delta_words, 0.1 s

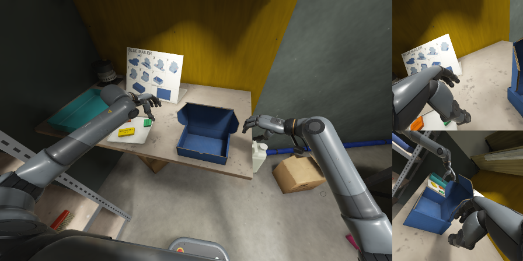R 236 469 402, -35 90 25, -74 -43 52, 38, tips 17 19 123, 26 74 125, 6 74 125, -15 74 121. L -201 459 540, 28 95 10, -10 14 -99, 74, tips 17 -1 124, 28 -92 125, 6 -92 125, -17 -93 121. Base. Head 8 48. Camera 1457, 0 74 67, 100 0 0

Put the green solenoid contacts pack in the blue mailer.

R right 0 open 1t500500500i500500500m500501500r500500500 L left 28 down 37 away 12 tipnear 4 ccw 5 tipleft 8 open 1t500501500i500500500m500500500r500500500 B500500500
